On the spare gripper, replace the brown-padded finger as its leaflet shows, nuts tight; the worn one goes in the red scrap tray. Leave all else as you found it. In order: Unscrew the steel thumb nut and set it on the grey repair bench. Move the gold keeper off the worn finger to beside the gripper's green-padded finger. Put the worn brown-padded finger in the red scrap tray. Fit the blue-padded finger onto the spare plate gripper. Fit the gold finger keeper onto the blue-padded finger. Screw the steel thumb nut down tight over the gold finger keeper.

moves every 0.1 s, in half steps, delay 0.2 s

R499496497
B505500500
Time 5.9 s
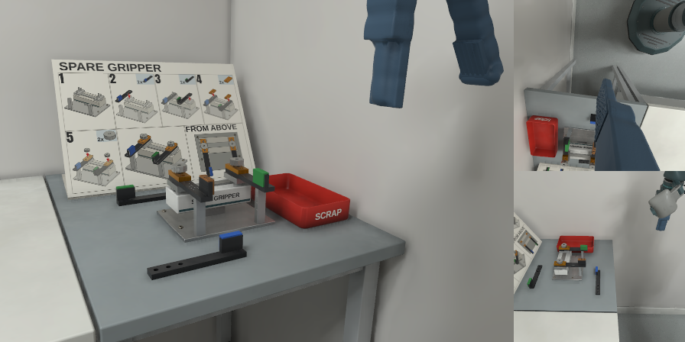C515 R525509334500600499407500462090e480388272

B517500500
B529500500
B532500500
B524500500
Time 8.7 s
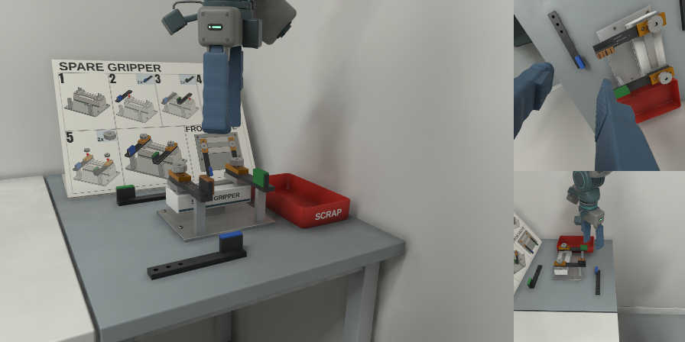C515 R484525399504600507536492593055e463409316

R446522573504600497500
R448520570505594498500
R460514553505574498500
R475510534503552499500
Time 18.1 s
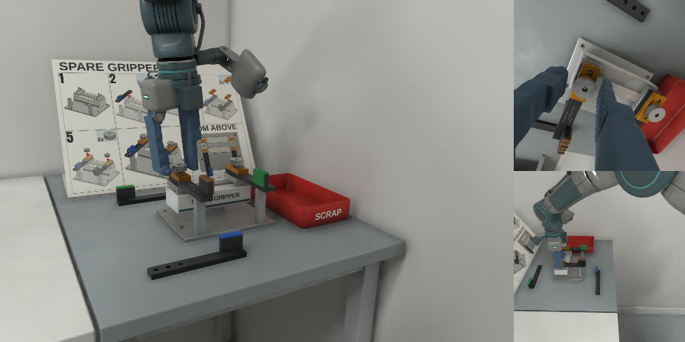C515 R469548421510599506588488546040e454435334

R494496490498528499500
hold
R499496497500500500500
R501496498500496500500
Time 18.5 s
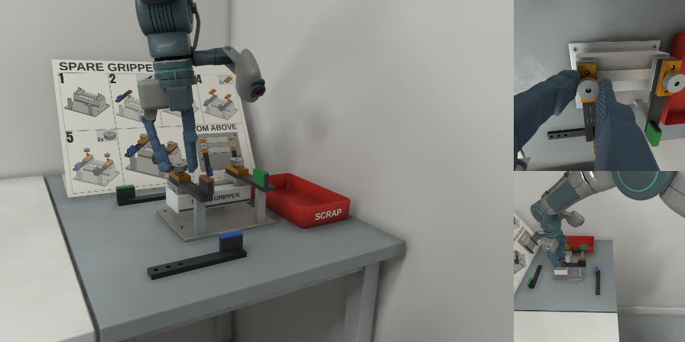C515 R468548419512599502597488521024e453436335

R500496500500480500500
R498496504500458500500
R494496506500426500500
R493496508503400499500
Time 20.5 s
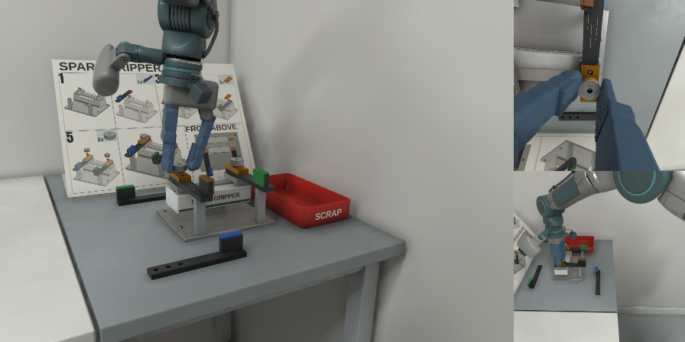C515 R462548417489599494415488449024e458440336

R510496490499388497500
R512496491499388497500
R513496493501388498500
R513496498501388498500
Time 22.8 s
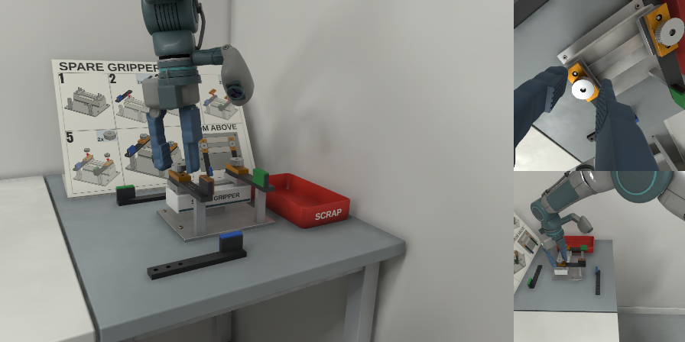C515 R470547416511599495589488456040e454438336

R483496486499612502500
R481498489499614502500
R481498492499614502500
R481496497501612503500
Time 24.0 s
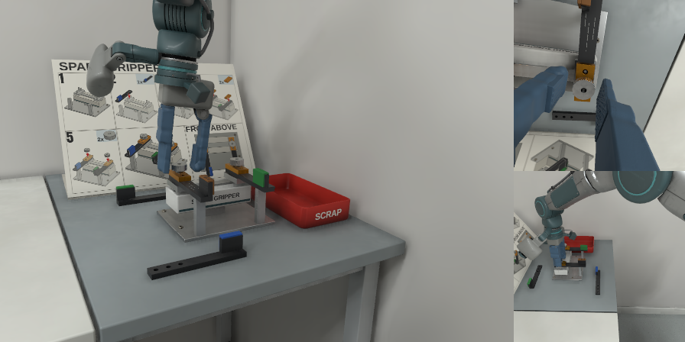C515 R460548417489599498402488482040e457438335

R507496515502612501500
R510496515502612501500
R513498509502612501500
R515496506502612501500
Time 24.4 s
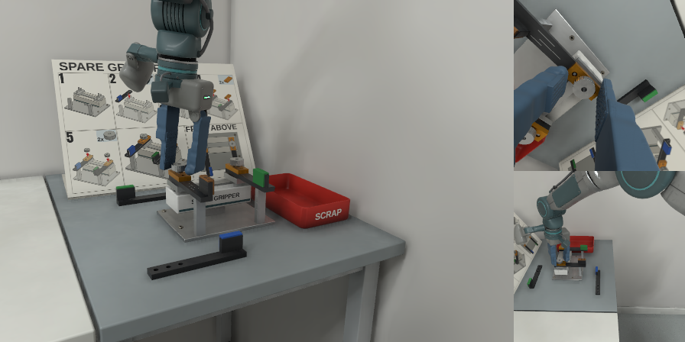C515 R461547421491599507422488561040e457436334

R517494502500612500500
R518496501500612500500
R518498496500612500500
R516498491500612500500
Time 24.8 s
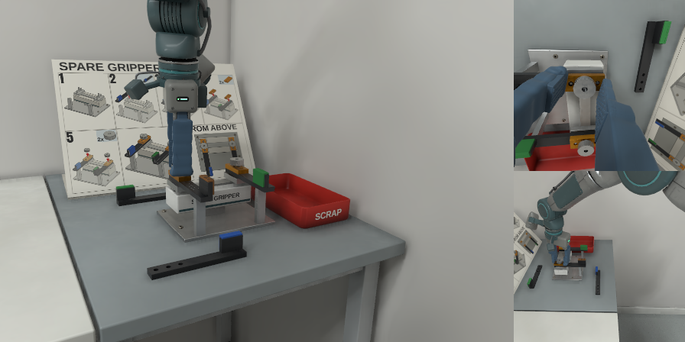C515 R465547423499599512494488599040e456434334

R514496487500612500500
R511496483500614500500
R510496482498610499500
R502498483498586499500
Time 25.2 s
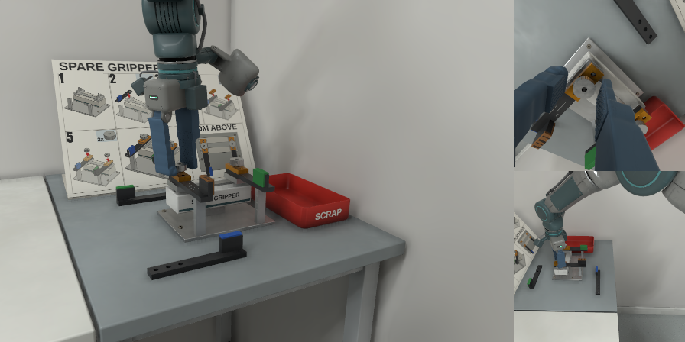C515 R468547422508599509570488571040e455435334

R496498486500558500460
R493496492500528500500
hold
hold
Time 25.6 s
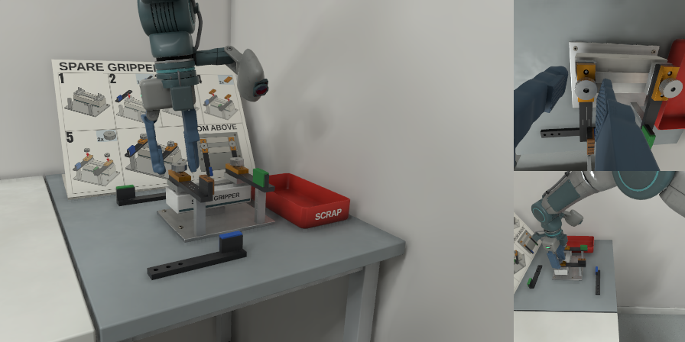C515 R469548419512599503597488522039e454436335

R502496496500500500500
hold
R501496498500496500500
R500496500500480500500
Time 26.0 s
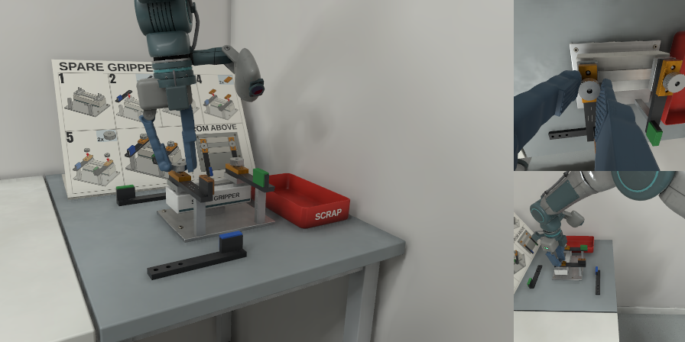C515 R468548419512599503597488521024e453436335

R499496502500458500500
R495496504501426498500
R494496506501400498500
R492496507501388498500
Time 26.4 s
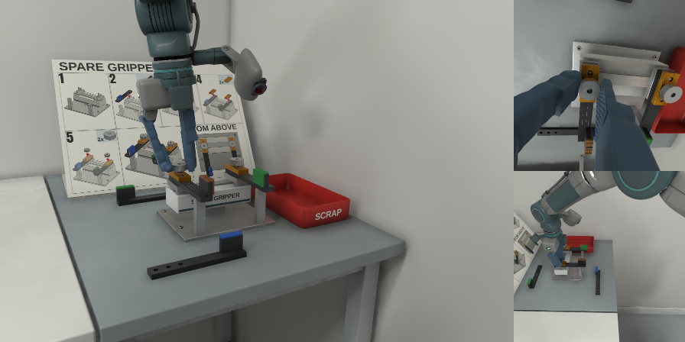C515 R468548420511599506586488550024e454435334

R491496504501386498500
R487496502501386498500
R488496500503386499500
R488496498503386499500
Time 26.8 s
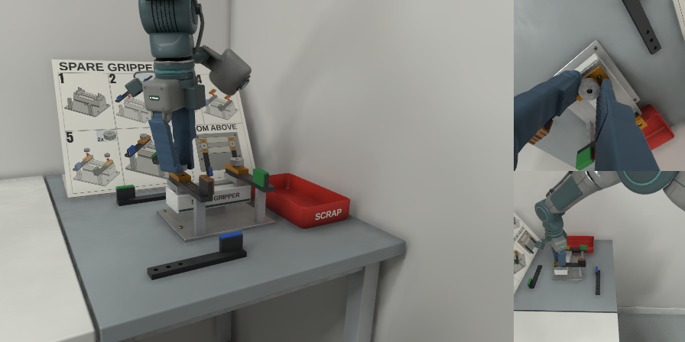C515 R466548422503599511521488597024e455433333

R489496494503388499500
R489496492503388499500
R490496490500386500500
R493496487500386500500
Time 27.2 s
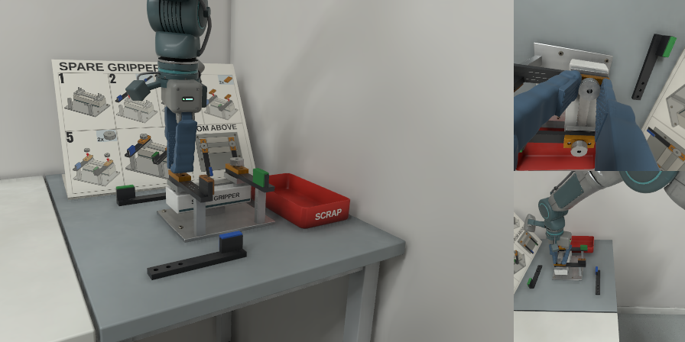C515 R463548421493599510441488580024e457434333

R494496485500388500500
R497496485500388500500
R500496484500388500500
R501496485501386498500
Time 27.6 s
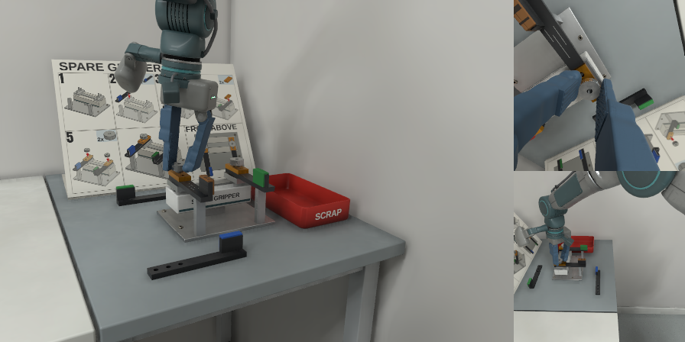C515 R462547419488599501401488509024e458437335

R506496485501386498500
R508496486501388498500
R508496489499388497500
R510496490499388497500
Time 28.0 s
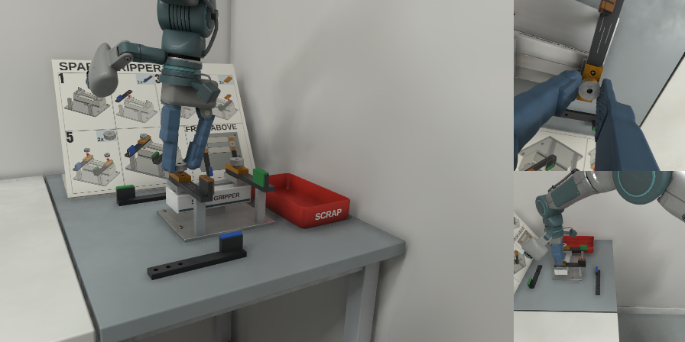C515 R463547416491599492428488432024e458440336

R511496492501388498500
R512496495501388498500
R513496498501388498500
R513496500501388498500
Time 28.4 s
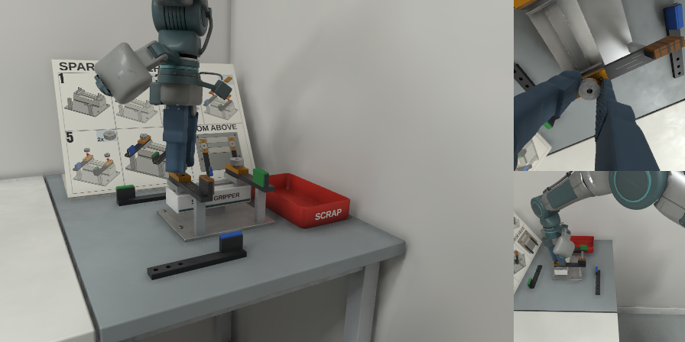C515 R465547415500599488503488401024e456442337

R511496504501388498500
R511496506501388498500
R508496507502392496500
R506496506502414496500
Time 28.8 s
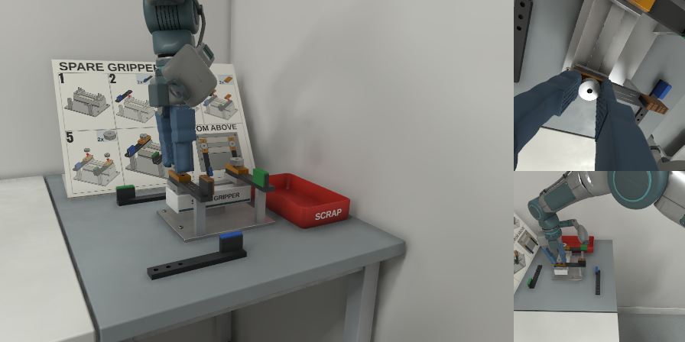C515 R468547416509599492576488436024e454440336

R503496504501442498500
R500496500500470500500
hold
hold
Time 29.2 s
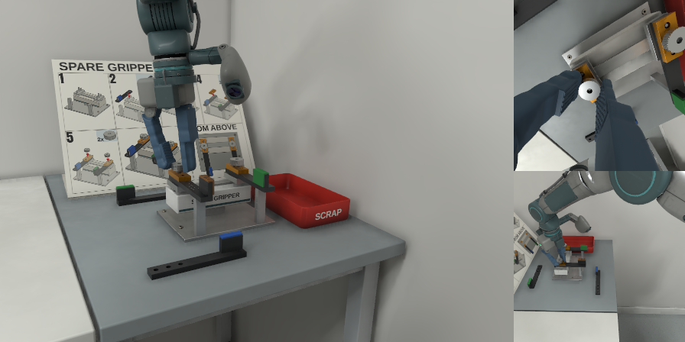C515 R468547418512599498597488477024e454438335

R505496496501502498516
R508496493501504498500
R509496491500520500500
R501498489500542500500
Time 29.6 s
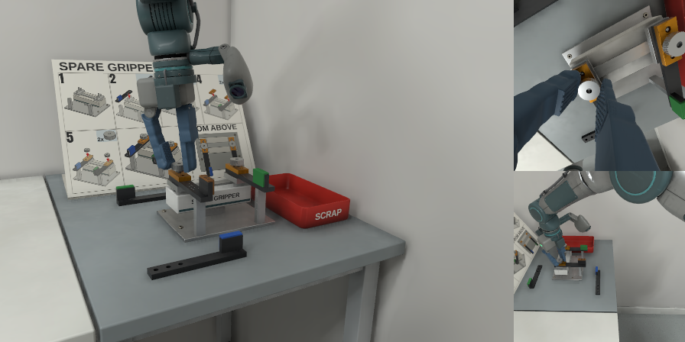C515 R469547417512599498597488477040e454437335

R494498485500574500500
R487498482499600502500
R486496483499612502500
R484496487499612502500
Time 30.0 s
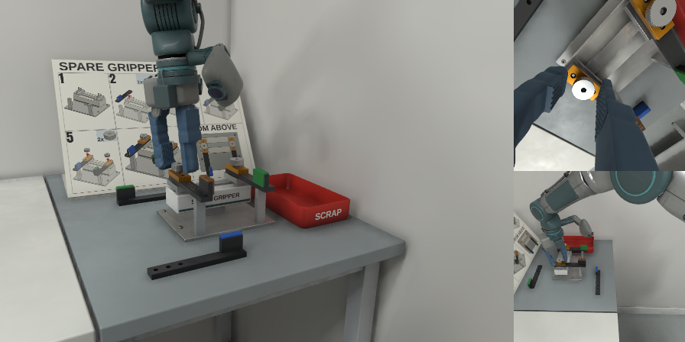C515 R469547415509599492573488433040e454439336

R481496489499612502500
R480498491499612502500
R480498496502612501500
R479498500502612501500
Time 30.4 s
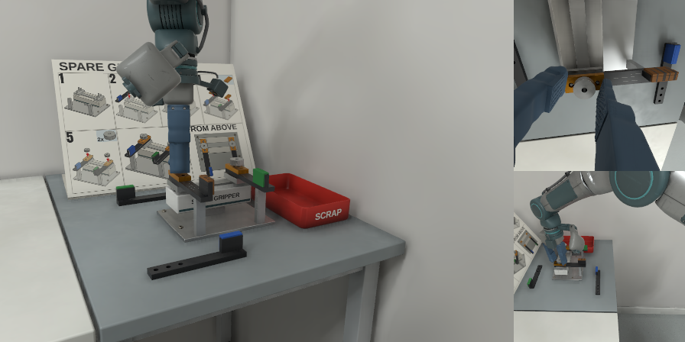C515 R465547413500599488498488401040e456440336

R481496506501612503500
R484496509501612503500
R486496513501612503500
R489496517502612501500
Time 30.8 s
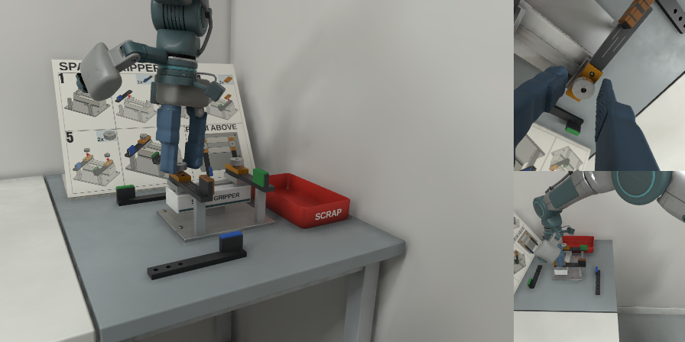C515 R461547415491599492425488435040e457439336

R493496517502612501500
R498494517502612501500
R503496515501612503500
R507498515502612501500
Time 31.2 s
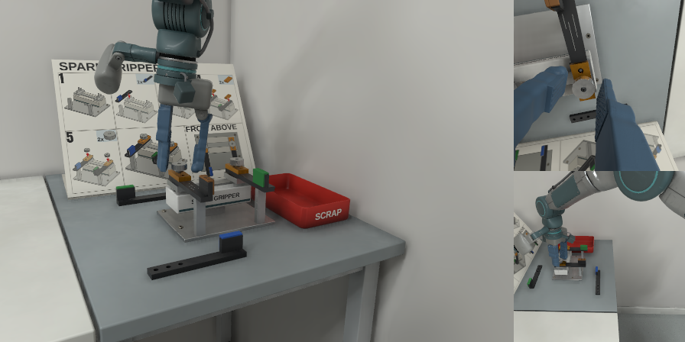C515 R460547419488599502402488513040e457437335

R511496513500612500500
R512496511500612500500
R516496509502614501500
R519496503503612499500
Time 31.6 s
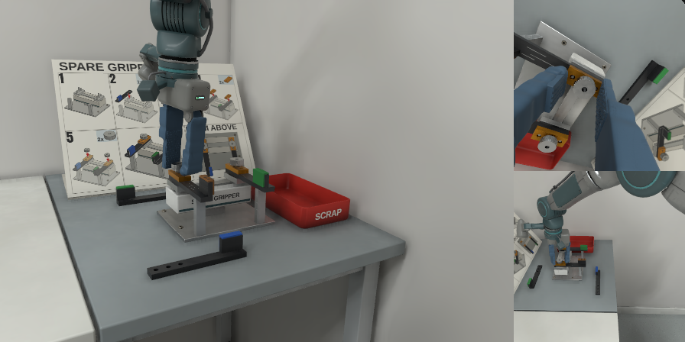C515 R462547423493599509444488582040e457435334

R517496498500612500500
R516496495500612500500
R516498491500612500500
R515496485500612500500
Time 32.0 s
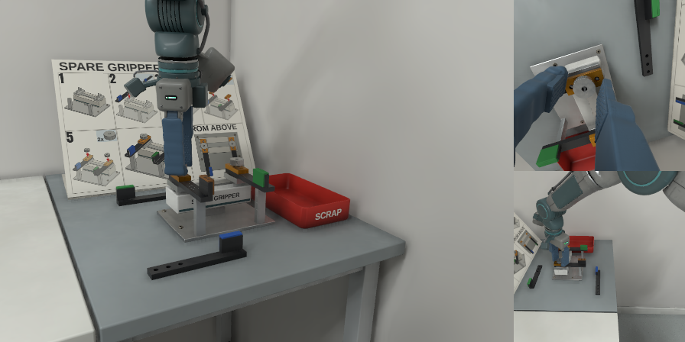C515 R466547423502599512525488596040e456434334

R513496484500614500500
R509496484500610500500
R501498482498586499500
R494498485498558499460
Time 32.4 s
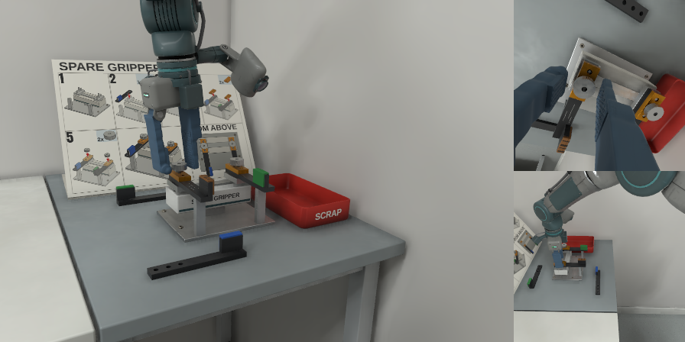C515 R469547421510599506588488546040e454435334

R495496493500528500500
R497496496500508500500
hold
R501496498500496500500
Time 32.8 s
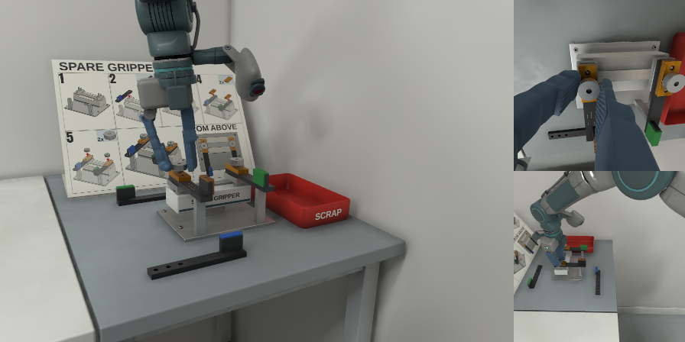C515 R468547419512599503597488521024e453436335

R500496500500480500500
R499496502500458500500
R495496504500426500500
R494494506501400498500
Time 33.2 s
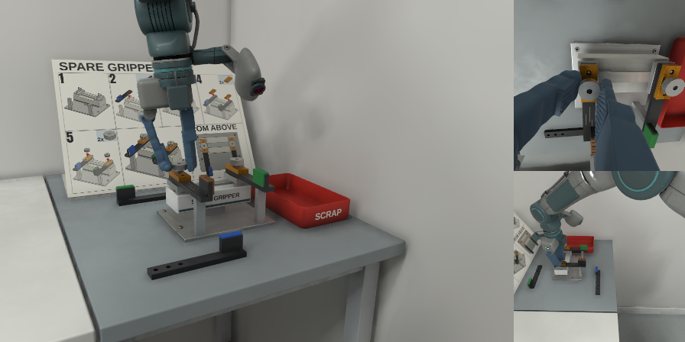C515 R468547420511599504593488535024e453435334

R492494507501388498500
R491494504501384498500
R487494502501384498500
R488494500501386498500
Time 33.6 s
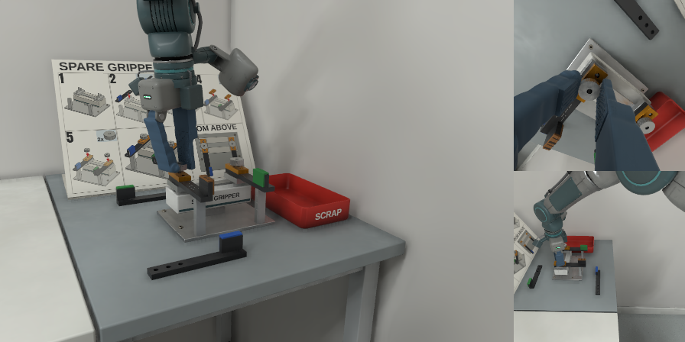C515 R466547421505599511541488590024e455433333

R489494496502386501500
R489494494502386501500
R490494492501386498500
R491496491501386498500
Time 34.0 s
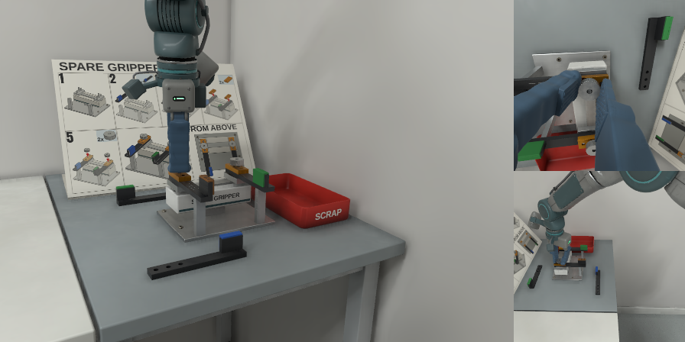C515 R464547421495599511460488591024e457433333

R493496487500386500500
R494496485500386500500
R497496485500386500500
R500496484500386500500
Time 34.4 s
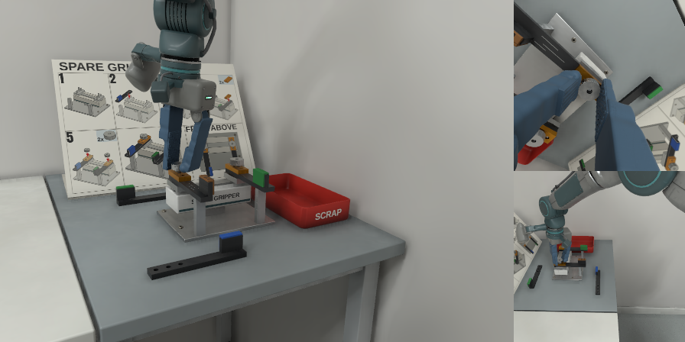C515 R462547419489599504405488530024e458436334

R503496486501386498500
R506496485501386498500
R507496488501388498500
R508496489501388498500
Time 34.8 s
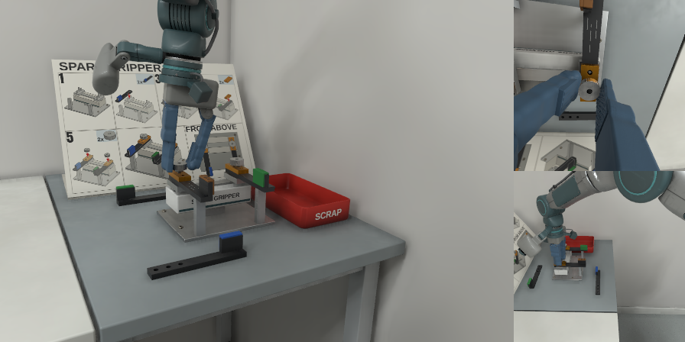C515 R462547417489599494415488449024e458440336

R512496491501388498500
R513496493499386497500
R512496495499388497500
R513496498501388498500
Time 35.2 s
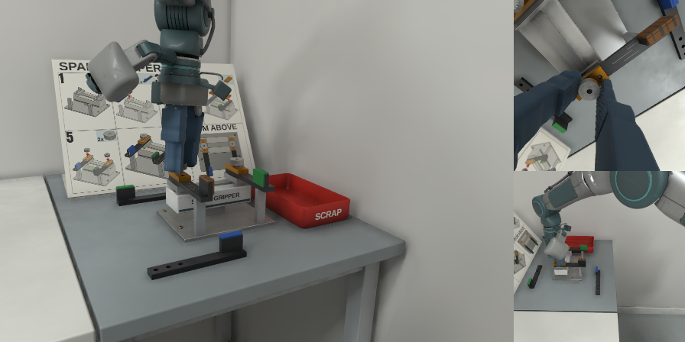C515 R465547415497599488482488402024e456442337

R511496501501388498500
R511496504501388498500
R509496505501388498500
R508496507501392498500
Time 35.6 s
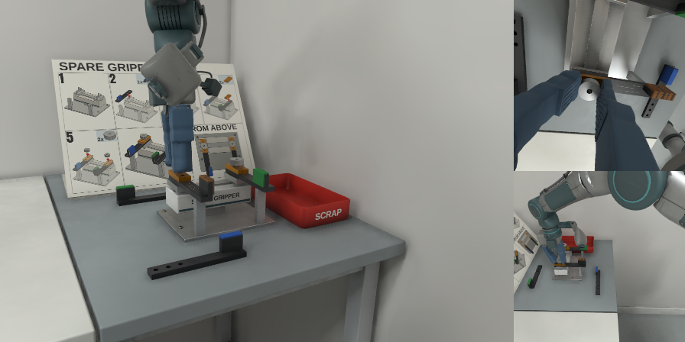C515 R467547416507599490561488422024e454441337

R504496505501414498500
R503496504501442498500
R500496500501472498500
hold
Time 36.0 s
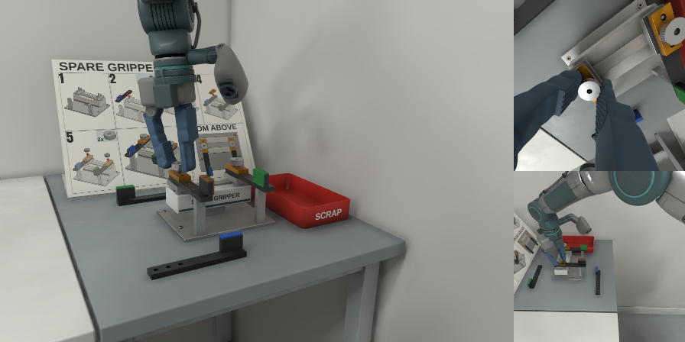C515 R468547417511599497596488474024e454438336

R499496497501498498500
hold
hold
R505496496500500500516
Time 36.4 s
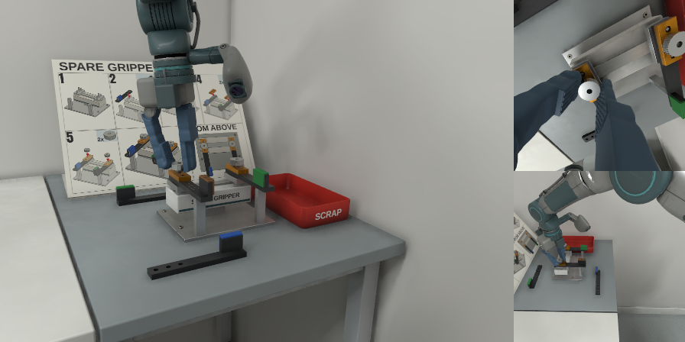C515 R468547418512599497597488478024e453438335

R508496493500504500500
R510496490501522498500
R504496489500544500500
R495496484500574500500
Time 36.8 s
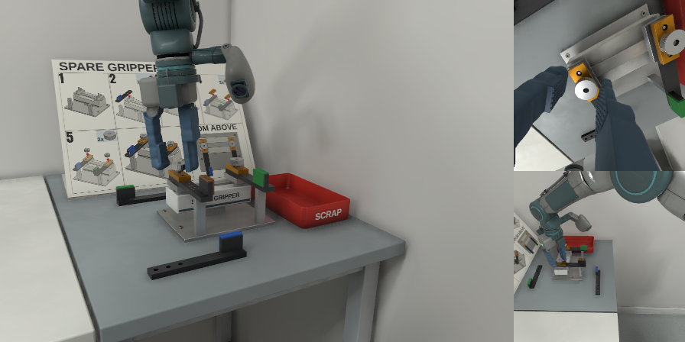C515 R470547417512599497595488471040e454437335

R490498481500602500500
R484498484500614500500
R482496488499616502500
R479496488501616503500
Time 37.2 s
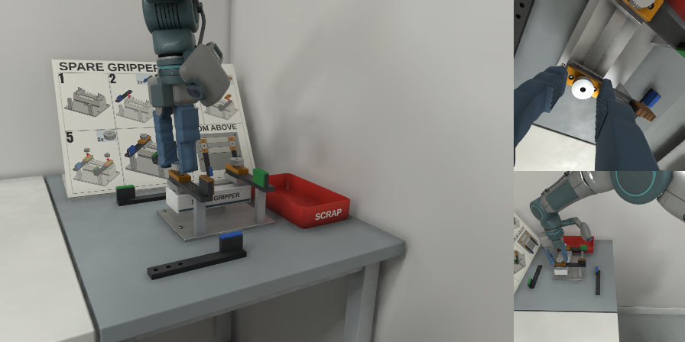C515 R468547414508599490555488418040e455439336

R479498493501616503500
R479498500501616503500
R481498506499616502500
R482496508499616502500
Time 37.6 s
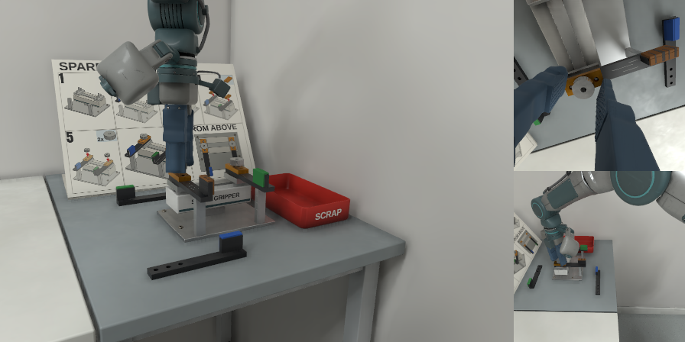C515 R464547414497599489473488405040e456440336

R484496509501614503500
R489496512502614501500
R492496514502616501500
R496496516502616501500
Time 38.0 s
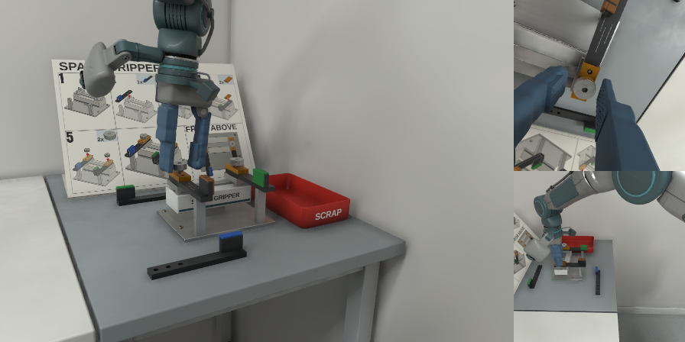C515 R461547416489599495410488459040e457439335

R500494516502612501500
R507496508502588501500
R510498503502558501460
R507496499502530501500
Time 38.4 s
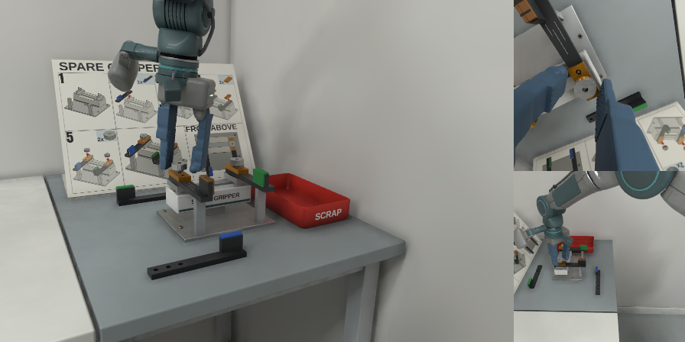C515 R461547420489599504407488535040e457436334

hold
hold
R497496496501496498500
R498496495501478498500
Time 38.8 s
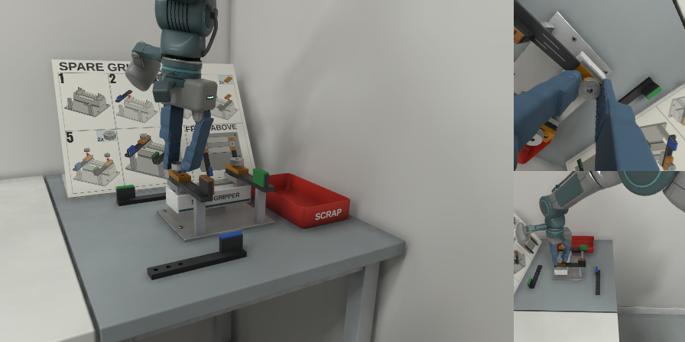C515 R462547420489599506413487547024e458435334

R498496492500456500500
R498496487498424499500
R499496486499398497500
R501496482501386498500
